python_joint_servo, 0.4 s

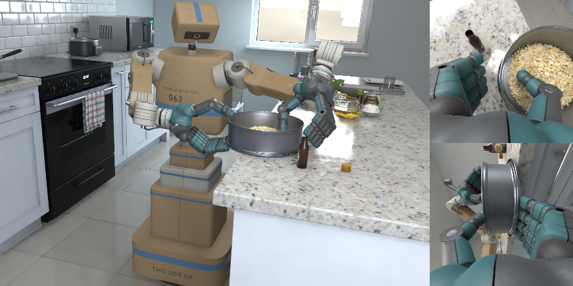R joints 79 -9 38 87 -71 106, 634 326 955, -14 98 -10, 1 -10 -100, 74, tips 0 -51 180, 43 48 184, 14 48 184, -14 48 184, -43 48 184. L joints 55 73 68 -102 95 -113, 662 557 985, 53 -21 -82, -37 -93 0, 72, tips 0 50 180, 43 -48 184, 14 -48 184, -14 -48 184, -43 -48 184. Torso joints 301. Camera 1873 639 1324, -92 -26 -31, -28 96 4
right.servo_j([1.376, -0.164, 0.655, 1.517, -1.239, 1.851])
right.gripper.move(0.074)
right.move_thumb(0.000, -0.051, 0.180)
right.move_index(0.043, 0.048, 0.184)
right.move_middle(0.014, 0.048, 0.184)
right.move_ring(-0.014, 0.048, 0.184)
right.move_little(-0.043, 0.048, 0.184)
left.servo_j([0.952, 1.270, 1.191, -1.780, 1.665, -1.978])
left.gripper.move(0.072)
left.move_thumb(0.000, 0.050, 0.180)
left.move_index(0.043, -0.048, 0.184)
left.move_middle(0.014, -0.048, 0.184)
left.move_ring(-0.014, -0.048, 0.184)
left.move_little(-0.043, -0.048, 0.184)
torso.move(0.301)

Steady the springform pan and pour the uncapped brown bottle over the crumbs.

right.servo_j([1.372, -0.165, 0.657, 1.526, -1.237, 1.844])
right.gripper.move(0.059)
right.move_thumb(0.000, -0.036, 0.179)
right.move_index(0.043, 0.041, 0.183)
right.move_middle(0.014, 0.041, 0.183)
right.move_ring(-0.014, 0.041, 0.183)
right.move_little(-0.043, 0.041, 0.183)
left.servo_j([0.957, 1.276, 1.194, -1.776, 1.672, -1.974])
left.gripper.move(0.077)
left.move_thumb(0.000, 0.054, 0.180)
left.move_index(0.043, -0.050, 0.184)
left.move_middle(0.014, -0.050, 0.184)
left.move_ring(-0.014, -0.050, 0.184)
left.move_little(-0.043, -0.050, 0.184)
